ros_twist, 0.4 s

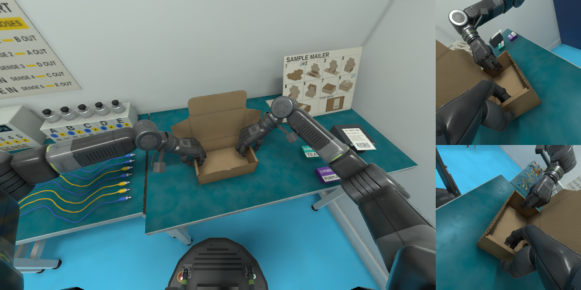R 485 -126 48, 3 -6 -100, -21 97 -7, 25, tips 15 27 125, 24 67 125, 6 67 125, -10 40 65, -21 39 60. L 430 85 49, 3 -6 -100, -29 96 -7, 4, tips 16 -37 122, 22 -55 124, 8 -56 124, -10 -43 56, -22 -42 51. Base. Head 0 47. Camera 112 1 571, 62 0 -79, 0 -100 0

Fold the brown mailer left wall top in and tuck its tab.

right_twist: {linear: {x: -0.001, y: 0.000, z: 0.000}, angular: {x: 0.00, y: 0.00, z: 0.00}}
right_gripper: {position: 0.025}
right_thumb: {thumb_x: 0.000, thumb_y: 0.000, thumb_z: 0.000}
right_index: {index_x: 0.000, index_y: 0.000, index_z: 0.000}
right_middle: {middle_x: 0.000, middle_y: 0.000, middle_z: 0.000}
right_ring: {ring_x: 0.000, ring_y: 0.000, ring_z: 0.000}
right_little: {little_x: 0.000, little_y: 0.000, little_z: 0.000}
left_twist: {linear: {x: -0.001, y: -0.001, z: -0.016}, angular: {x: 0.08, y: 0.03, z: 0.00}}
left_gripper: {position: 0.000}
left_thumb: {thumb_x: -0.006, thumb_y: 0.036, thumb_z: 0.017}
left_index: {index_x: 0.004, index_y: -0.015, index_z: 0.006}
left_middle: {middle_x: 0.002, middle_y: -0.018, middle_z: 0.010}
left_ring: {ring_x: 0.000, ring_y: 0.000, ring_z: 0.000}
left_little: {little_x: 0.000, little_y: 0.000, little_z: 0.000}
cmd_vel: {linear: {x: 0.000, y: 0.000}, angular: {z: 0.000}}
head: {pan: 0.00, tilt: 0.00}
